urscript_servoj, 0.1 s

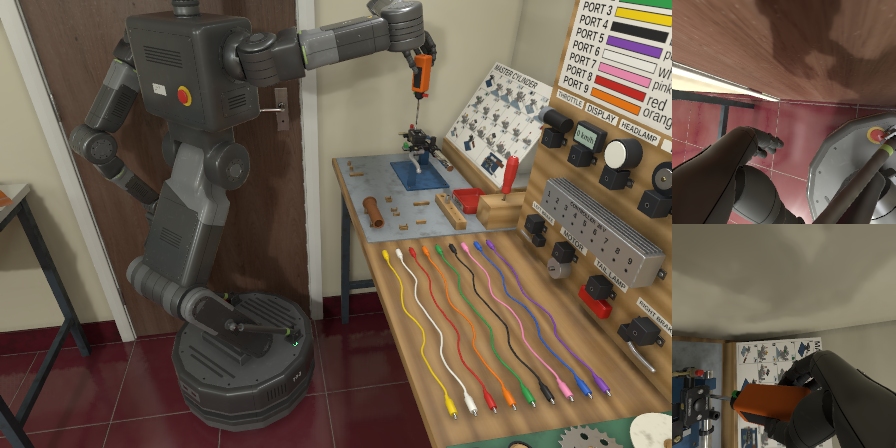R joints 107 49 -100 93 57 -86 36, 557 -356 1163, -6 -51 -86, 100 -6 -4, 36, tips 18 21 124, 21 72 126, 4 72 125, -12 71 122, -27 68 110. L joints -44 7 1 76 3 -39 89, -70 258 531, -11 -55 -83, 5 -84 54, 96, tips 15 12 123, 21 -106 124, 4 -106 125, -13 -107 122, -28 -104 102. Torso joints 384. Base. Camera -740 -973 1484, 68 50 -54, 59 -81 0
servoj([1.8656, 0.8511, -1.7510, 1.6255, 0.9862, -1.5007, 0.6363]) # right
rq_move(160) # right
set_thumb([0.018, 0.021, 0.124]) # right
set_index([0.021, 0.072, 0.126]) # right
set_middle([0.004, 0.072, 0.125]) # right
set_ring([-0.012, 0.071, 0.122]) # right
set_little([-0.027, 0.068, 0.110]) # right
servoj([-0.7693, 0.1140, 0.0217, 1.3288, 0.0592, -0.6805, 1.5603]) # left
rq_move(0) # left
set_thumb([0.015, 0.012, 0.123]) # left
set_index([0.021, -0.106, 0.124]) # left
set_middle([0.004, -0.106, 0.125]) # left
set_ring([-0.013, -0.107, 0.122]) # left
set_little([-0.028, -0.104, 0.102]) # left
set_torso([0.384])
set_base([0.000, 0.000, 0.0000])

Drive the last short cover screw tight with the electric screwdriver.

servoj([1.8617, 0.8217, -1.7515, 1.5990, 0.9822, -1.5212, 0.6567]) # right
rq_move(201) # right
set_thumb([0.015, 0.057, 0.111]) # right
set_index([0.020, 0.051, 0.119]) # right
set_middle([0.005, 0.060, 0.121]) # right
set_ring([-0.012, 0.066, 0.121]) # right
set_little([-0.027, 0.067, 0.109]) # right
servoj([-0.7697, 0.1133, 0.0220, 1.3285, 0.0585, -0.6796, 1.5606]) # left
set_base([0.000, 0.000, 0.0002])
